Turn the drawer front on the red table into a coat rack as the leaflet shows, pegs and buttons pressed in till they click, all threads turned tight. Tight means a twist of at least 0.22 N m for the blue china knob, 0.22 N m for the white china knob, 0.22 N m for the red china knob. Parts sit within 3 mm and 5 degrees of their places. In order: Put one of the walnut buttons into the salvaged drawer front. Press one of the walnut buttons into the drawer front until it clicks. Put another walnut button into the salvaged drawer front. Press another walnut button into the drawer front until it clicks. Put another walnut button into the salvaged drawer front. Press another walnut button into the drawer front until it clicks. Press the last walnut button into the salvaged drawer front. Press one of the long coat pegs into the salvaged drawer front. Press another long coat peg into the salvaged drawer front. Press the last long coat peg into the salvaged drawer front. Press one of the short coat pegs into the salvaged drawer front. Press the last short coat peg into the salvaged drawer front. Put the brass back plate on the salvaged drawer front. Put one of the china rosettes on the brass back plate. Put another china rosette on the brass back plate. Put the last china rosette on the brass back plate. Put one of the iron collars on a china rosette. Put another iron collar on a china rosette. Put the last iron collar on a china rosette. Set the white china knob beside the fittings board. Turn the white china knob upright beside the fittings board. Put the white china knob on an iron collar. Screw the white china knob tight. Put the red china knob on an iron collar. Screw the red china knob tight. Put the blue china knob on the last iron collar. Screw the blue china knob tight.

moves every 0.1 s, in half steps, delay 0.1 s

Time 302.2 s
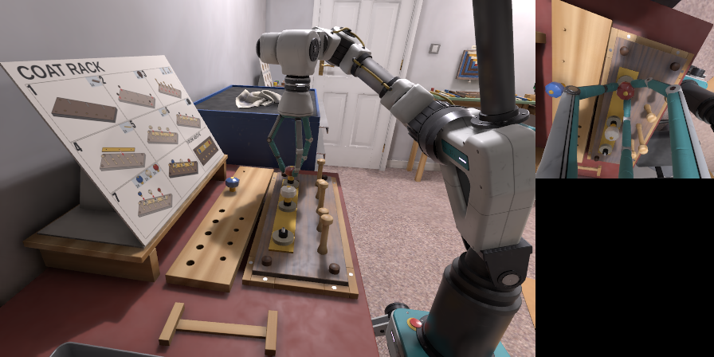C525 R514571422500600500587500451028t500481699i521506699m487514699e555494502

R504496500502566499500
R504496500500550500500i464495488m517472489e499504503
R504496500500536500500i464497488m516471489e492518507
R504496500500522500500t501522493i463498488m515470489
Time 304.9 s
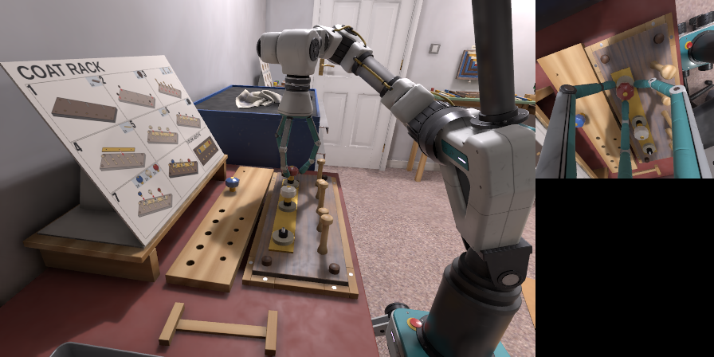C525 R515571423500600500557500418042t500473699i524513700m477515699e555494502

R501456497
R490450495
R477462493500498500500t500498500i502502500m498501500
R463480489500486500500
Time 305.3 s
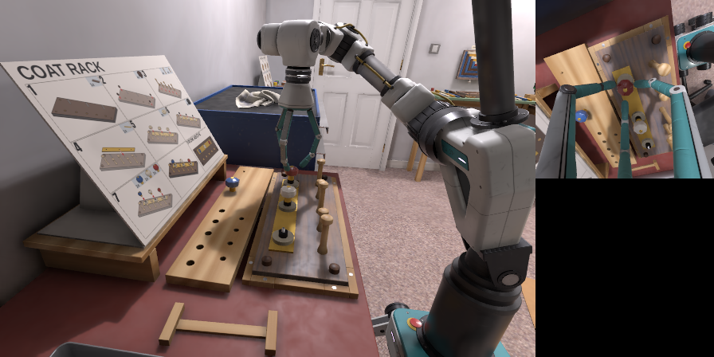C525 R514565423500600500557500418042t500473699i524513700m477514699e555492501

R456492489500468500500t500498500i501501500
R451500488500446500500
R451504488500428500500
R451504488501416502500e464526482
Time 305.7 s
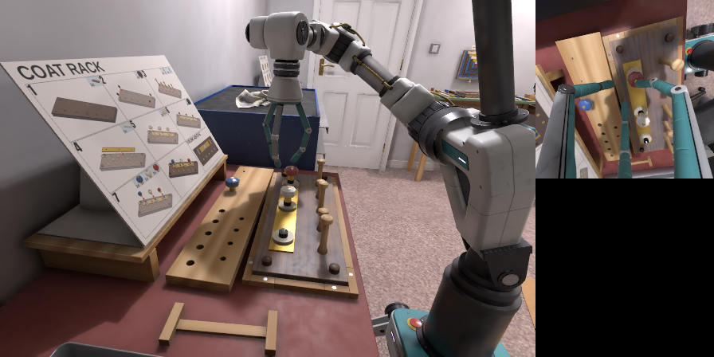C525 R505564421500600499574499432046t500471699i526515700m475515700e549495498

R451504488501414502500e467522480
R452504487501412502500
R452504487501412502500
R451504488499412503500
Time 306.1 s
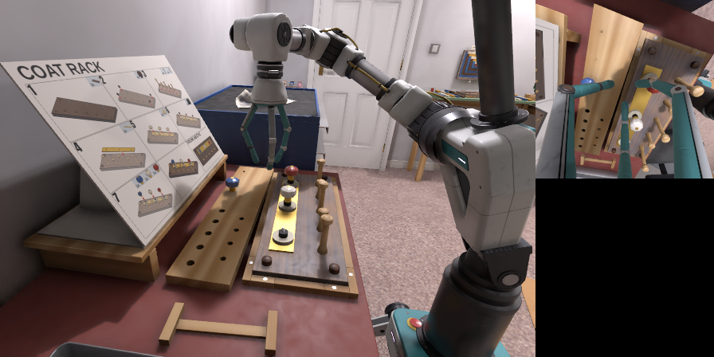C525 R496565419501600500598499479046t500471699i526515700m475515700e543499493

R452502487498414501500
R452504489500414500500
R451506488501412502500e470522474
R451504488501412502500
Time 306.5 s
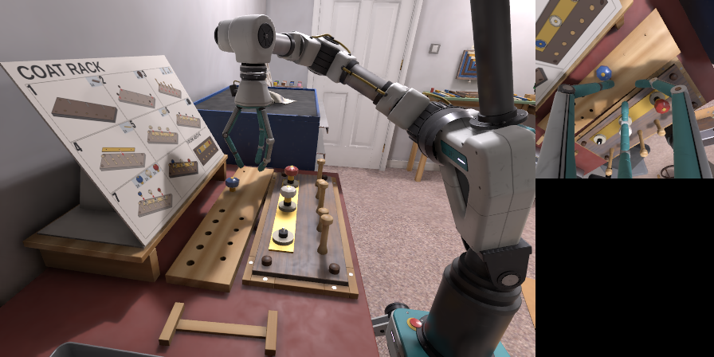C525 R487566417501600499595499532046t500471699i526515700m475515700e537504489

R453502488499414503500
R456506489498428501500
R462510490499444503500
R477510493501468502500
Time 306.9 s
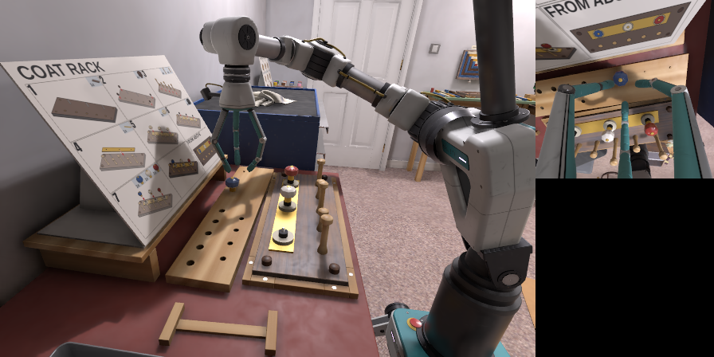C525 R480567415501600499571500570046t500471699i526515700m475515700e534506485

R492510495
hold
hold
hold
